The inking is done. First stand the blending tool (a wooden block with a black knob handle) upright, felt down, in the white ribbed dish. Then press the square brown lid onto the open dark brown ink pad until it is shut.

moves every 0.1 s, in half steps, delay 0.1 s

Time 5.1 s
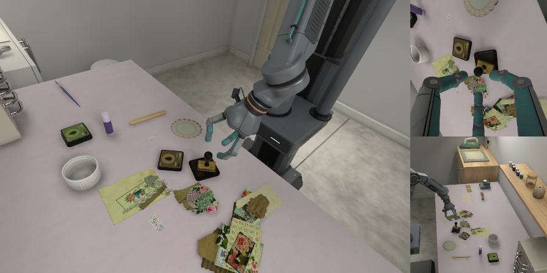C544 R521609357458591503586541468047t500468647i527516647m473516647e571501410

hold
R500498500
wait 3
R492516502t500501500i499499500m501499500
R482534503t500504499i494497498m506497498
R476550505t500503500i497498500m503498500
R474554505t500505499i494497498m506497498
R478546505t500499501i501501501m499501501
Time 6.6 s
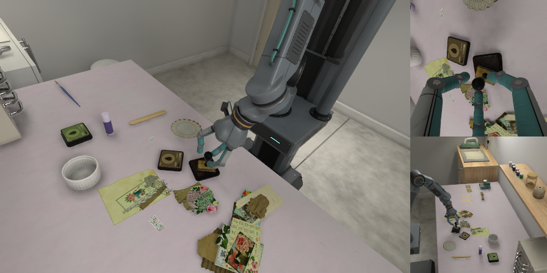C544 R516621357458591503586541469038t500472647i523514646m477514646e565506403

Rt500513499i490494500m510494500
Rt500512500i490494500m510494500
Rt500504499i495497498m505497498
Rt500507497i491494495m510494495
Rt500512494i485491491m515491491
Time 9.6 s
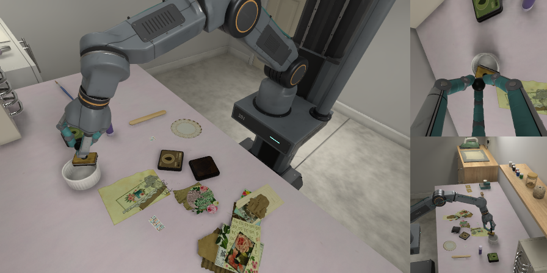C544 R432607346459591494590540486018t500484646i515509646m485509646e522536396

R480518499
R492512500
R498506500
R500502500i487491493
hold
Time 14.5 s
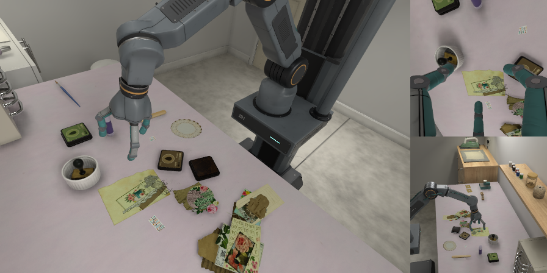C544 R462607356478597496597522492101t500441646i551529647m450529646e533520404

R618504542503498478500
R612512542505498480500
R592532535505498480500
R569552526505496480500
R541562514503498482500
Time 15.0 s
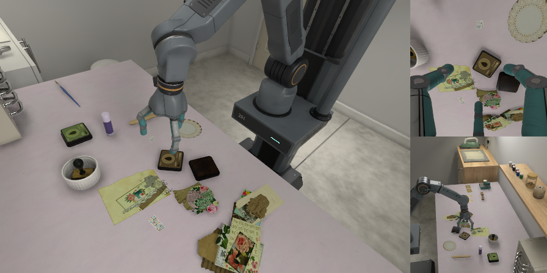C544 R486611364492600498599508494101t500441646i551529647m450529646e543511409

R520562509503498486500
R506548504
R502536502
R502520500500500498500
hold
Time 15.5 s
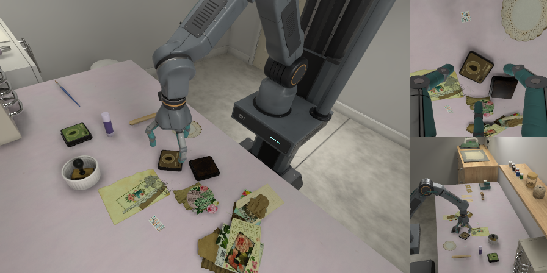C544 R489622365499600500600501495101t500441646i551529647m450529646e540514407

R500502500
hold
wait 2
R500520502
R498542502
R500560502
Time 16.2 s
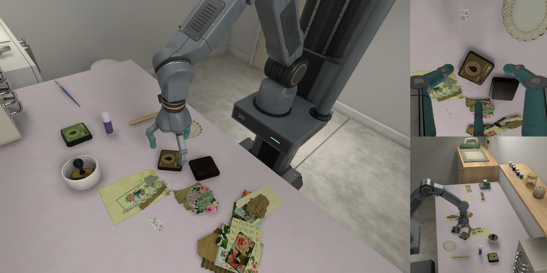C544 R489624365500600500600500495101t500441646i551529647m450529646e539515406

R498562500
R500552500
R500540502
R502522502
hold
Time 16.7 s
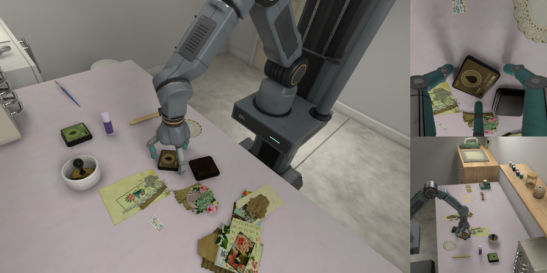C544 R489636365500600500600500495101t500441646i551529647m450529646e535520403

hold
R500498500t500508500i495497500m506497500
Rt500515500i490494500m511494500
Rt500513500i490494500m511494500
Rt500507500i490494500m510494500
Rt500501500i496498500m504498500
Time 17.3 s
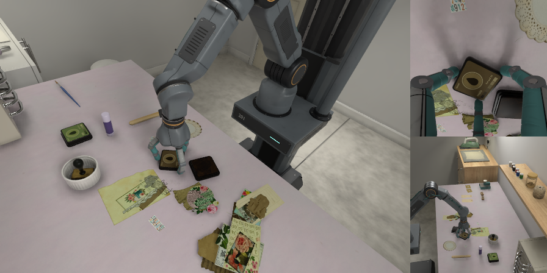C544 R489636365500600500600500495084t500452647i545526647m456525646e534520402

Rt500507499i489494499m511494499
Rt500513498i482490497m518490497
Rt500515497i480489496m520489496
hold
hold
Rt500513498
Ri481490497
hold
hold
R498500500
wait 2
R500498502
hold
R502496502500498500500
R502478502500496500500
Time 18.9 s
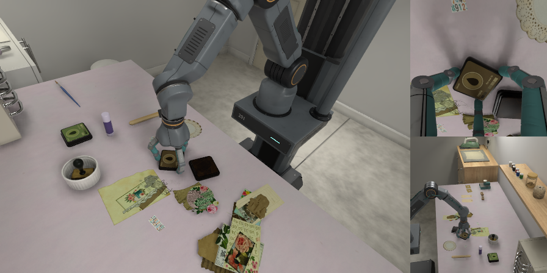C544 R489636365500600500600500495081t500453646i543524647m458524646e534521402

R504458500500490500500
R512434499500484500500
R526426495500476500500
R555436491500472500500
R581456486500472500500
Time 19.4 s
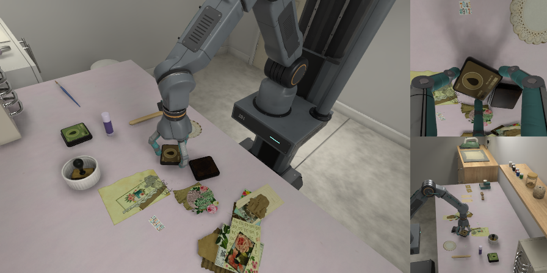C544 R491628365500600500600500504081t500453646i543524647m458524646e538516405

R595476485500472498500i480491497m520490496
R595490485500470498500
R581500488500470498500
R567506489500472500500
R546510492500476500500
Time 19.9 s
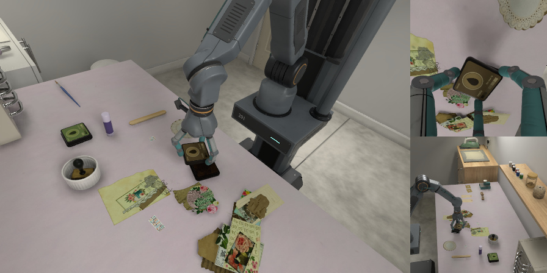C544 R508622362500600500597500525081t500453646i543525647m458524646e550509406

R532512496500482500500
R516514497
R508512500
R502508500
hold
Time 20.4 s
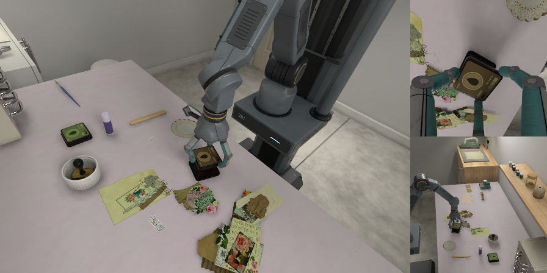C544 R515625360500600500593500536081t500453646i543525647m458524646e552509405

hold
hold
R496510500
R494522498500502500500
R494534498500504500500
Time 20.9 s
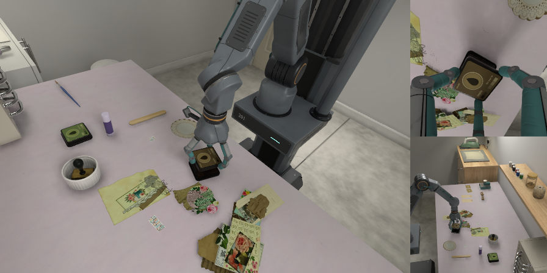C544 R515627360500600500593500536081t500453646i543525647m458524646e551510404

R496534500
R498532502
R500526502
R500520502
R500514500
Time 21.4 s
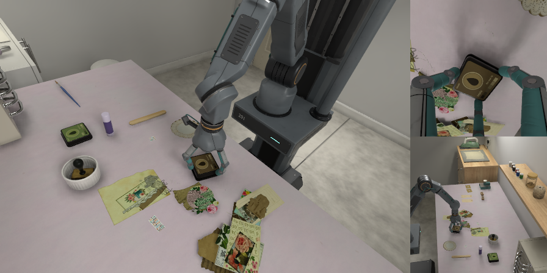C544 R514633360500600500594500535081t500453646i543525647m458524646e549512401

R500508500m520491496
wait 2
Rt500509499i485493498m515493498
Rt500503500i495498500m505498500
Rt500499500i501501500m499500500
Rt500497500i503501500m497501500
Rt500495500i504502500m496502500
Rt500492500i504503500m495503500
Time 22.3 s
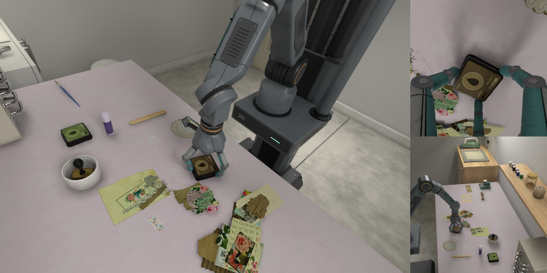C544 R514635360500600500594500535085t500452646i545526647m456525646e548513400

Rt500495500i502502500m497502500
Ri500501500m499501500
R500496502i499500500
R500480502
R500466502i499499500
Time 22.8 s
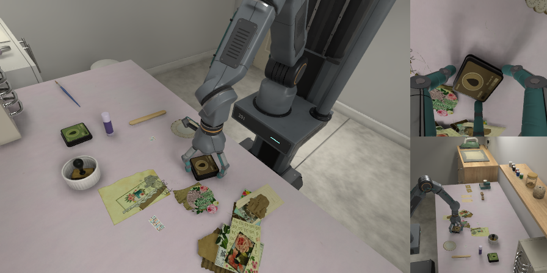C544 R514635360500600500594500535094t500445646i548528647m452527646e548513400

R500462500
R500472500
R500484502
hold
R500496502
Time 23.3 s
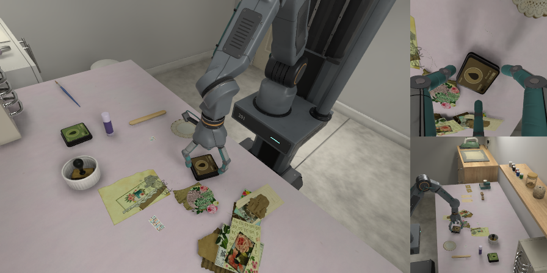C544 R514629360500600500594500535093t500445646i548527647m452527646e550511403

Rt500506500i495497500m506497500
Rt500512500i490494500m511494500
Ri490494500m511494500
Rt500512500i490494500m510494500
Rt500504500i497498500m503499500
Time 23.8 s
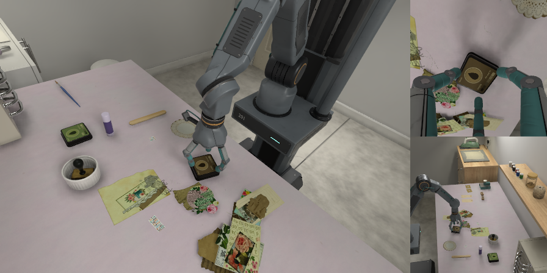C544 R514629360500600500594500535072t500456646i539522647m462522647e550511403

Rt500505499i494497499m506497499
Rt500504500i496498500m504498500
Rt500504500i496498500
Rt500501500i498499500
Rt500507499i490494498m510494498
